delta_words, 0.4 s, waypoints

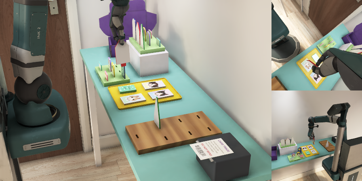R -65 473 1324, 27 80 -54, -36 60 71, 0, tips 20 48 121, 18 61 109, 6 44 74. Base. Camera 714, -2 45 89, 100 4 0

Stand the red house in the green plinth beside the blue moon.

R left 15 down 2 away 109 ccw 37t502507497i500497499m500500500 B500500500
